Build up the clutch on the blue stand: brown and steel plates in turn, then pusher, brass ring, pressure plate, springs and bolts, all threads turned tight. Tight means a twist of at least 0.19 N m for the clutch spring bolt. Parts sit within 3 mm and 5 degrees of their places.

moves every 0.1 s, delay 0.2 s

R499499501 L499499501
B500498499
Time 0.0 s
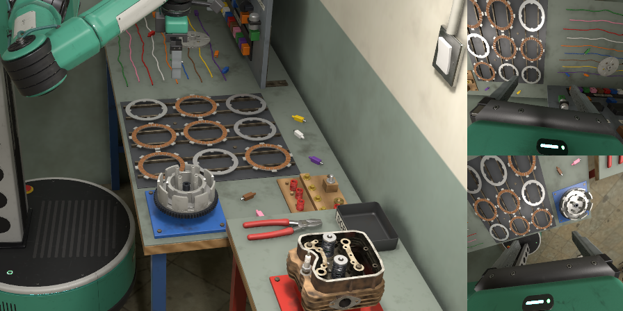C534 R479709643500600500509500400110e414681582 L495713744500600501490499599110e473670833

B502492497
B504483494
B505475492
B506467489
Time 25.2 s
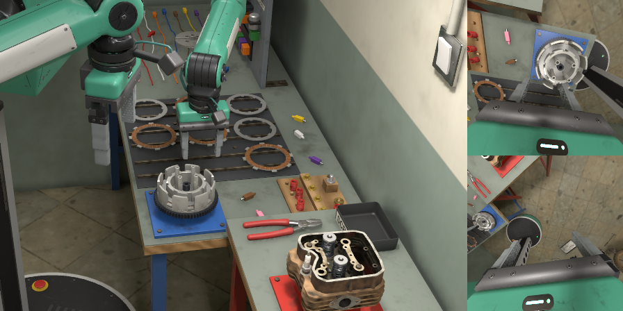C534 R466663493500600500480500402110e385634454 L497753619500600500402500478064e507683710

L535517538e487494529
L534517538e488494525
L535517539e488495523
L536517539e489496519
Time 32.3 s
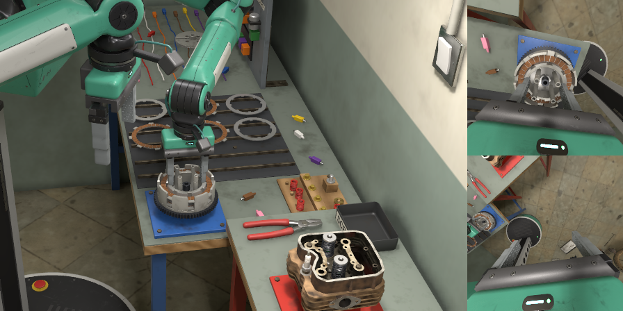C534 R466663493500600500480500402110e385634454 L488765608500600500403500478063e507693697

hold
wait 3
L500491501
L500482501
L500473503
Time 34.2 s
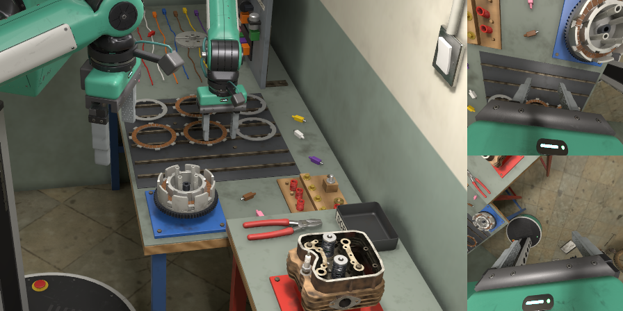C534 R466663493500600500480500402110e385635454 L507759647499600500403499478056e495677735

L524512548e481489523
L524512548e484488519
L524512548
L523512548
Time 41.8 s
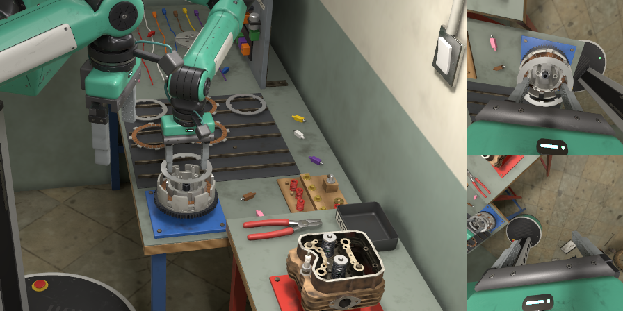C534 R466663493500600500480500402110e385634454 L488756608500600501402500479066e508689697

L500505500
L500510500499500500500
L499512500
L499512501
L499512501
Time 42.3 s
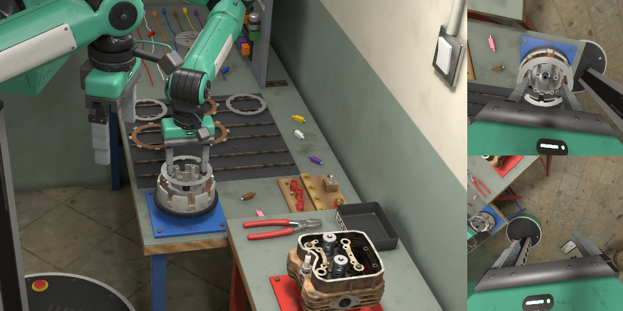C534 R466663493500600500480500402110e385634454 L488759608500600500402500479066e508690697

L499511501
L499507501
L500503501
hold
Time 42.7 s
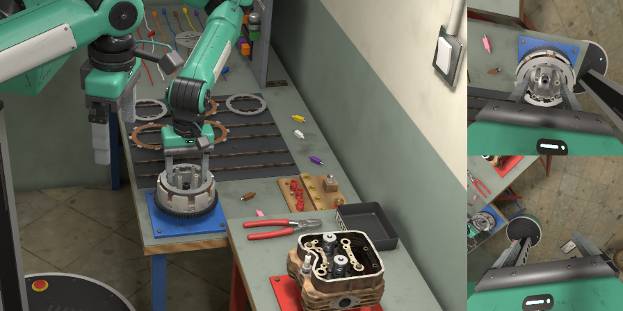C534 R466663493500600500480500402110e385634454 L488764608500600500402500479066e507693697

hold
L499499501500500500490
hold
hold
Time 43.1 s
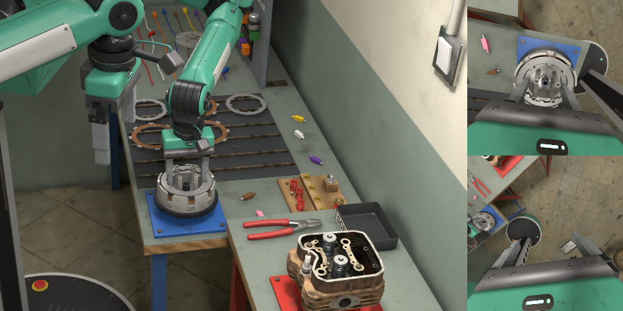C534 R466663493500600500480500402110e385634454 L488765608500600500402500479066e506693697

hold
hold
hold
L499491501
L499482502
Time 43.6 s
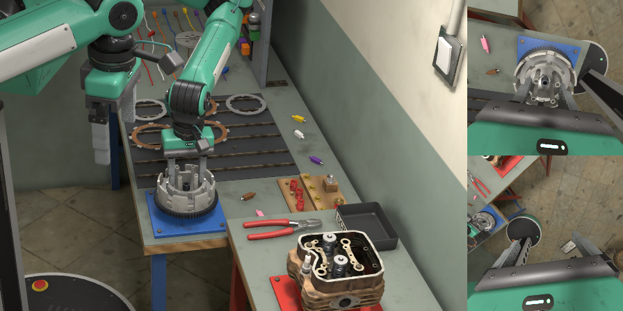C534 R466663493500600500480500402110e385634454 L488765608500600500402500479056e507693697

L499472504
L497469509500500500508
L493478523
L488490538
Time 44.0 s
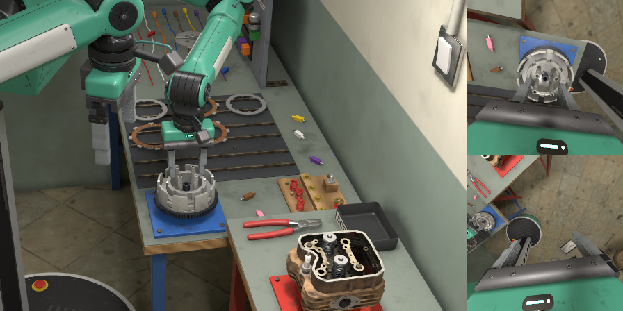C534 R466663493500600500480500402110e385634454 L488758608500600500402500479056e508690698

L485501550
L484506554e482493550
L483511553e479492550
L484514552
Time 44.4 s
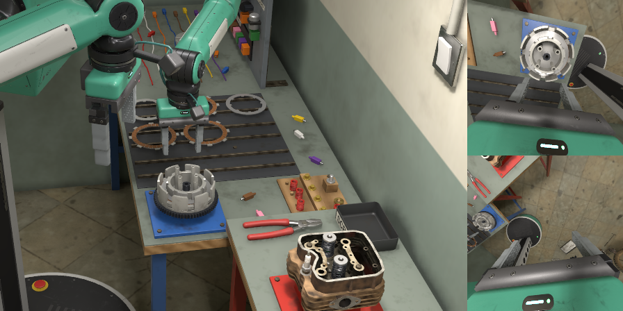C534 R466663493500600500480500402110e385634454 L483753622500600500402500478064e505686712

L484515552
L484515552
L484516552
L484516553
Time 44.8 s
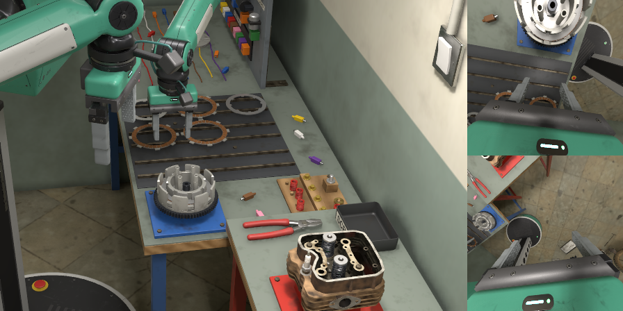C534 R466663493500600500480500402110e385634454 L476758645500600500402500479064e493683734

L484515552e461480541
L485515551e461477537
L486515546
L488514539
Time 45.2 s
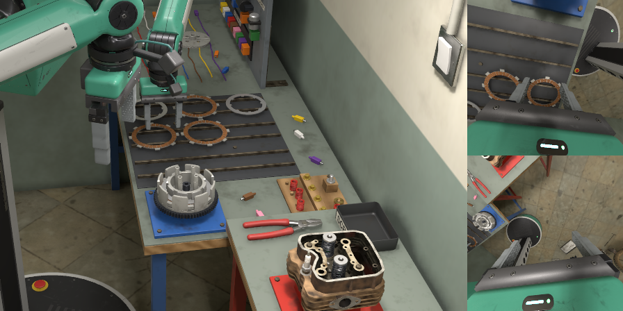C534 R466663493500600500480500402110e385634454 L469765667500600500402500479064e475677753

L493515523
L497516509
L499512501
L499505500
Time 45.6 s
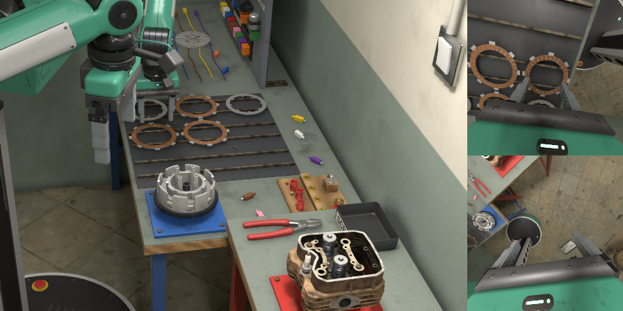C534 R465663493500600500480500402110e385634454 L464772683500600500402500479064e462670763

L499501500
hold
hold
hold
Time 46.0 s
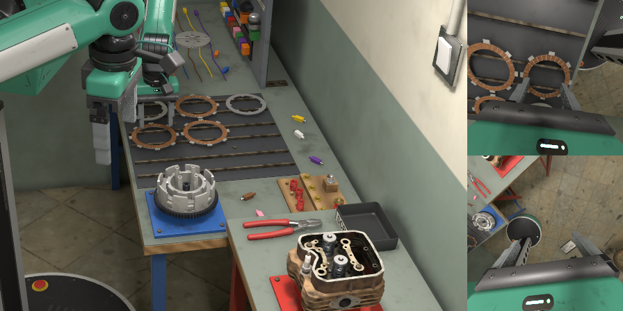C534 R466663493500600500480500402110e385634454 L464775683500600500402500479064e463672762

hold
hold
L499500500
L499500499
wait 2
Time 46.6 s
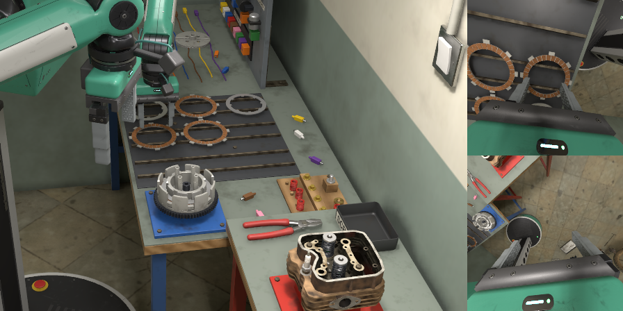C534 R466663493500600500480500402110e385634454 L464775683500600500402500479064e463672762

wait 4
L497505502
L495511503
L496514502
L498514500
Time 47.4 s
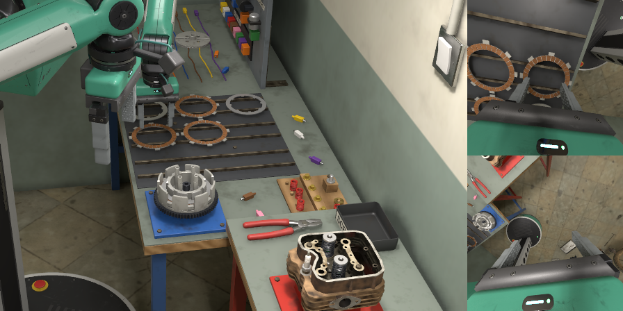C534 R466663493500600500480500402110e385634454 L463776683500600500402500479064e463673762

L499513500500499499500
L499512501
L499508501500500500500
L499504500500500500512
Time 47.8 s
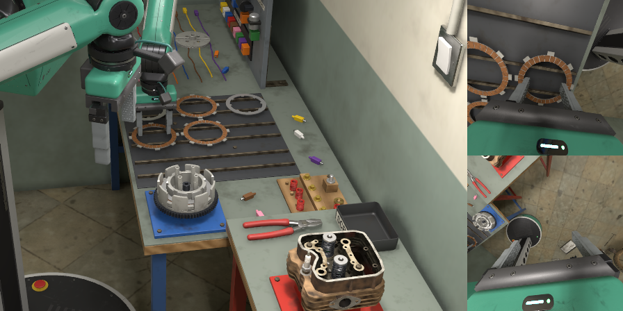C534 R466663493500600500480500402110e385634454 L463782683500600500402500478064e464676760

hold
L500500500
hold
hold
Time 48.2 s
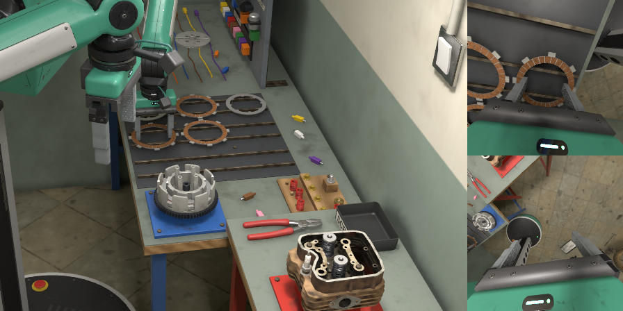C534 R466663493500600500480500402110e385634454 L462785683500600500403500478073e465677759

hold
L500491499e502494502
L501482496e503492500
L504474483
L508471468
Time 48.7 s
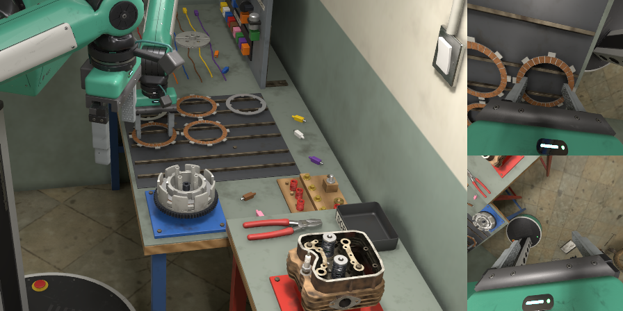C534 R466663493500600500480500402110e385634454 L463782683500600500403500478073e465677759

L512471458
L514474453
L515476451e539515463
L515476451e540511459
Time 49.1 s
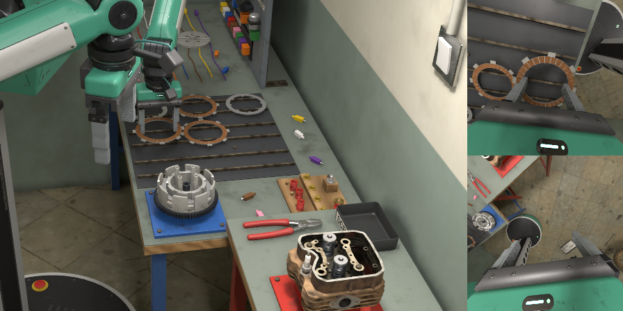C534 R466663493500600500480500402110e385634454 L467771668500600500403500478073e472678755

L514476451e539508457
L513477452
L514480450
L516483449
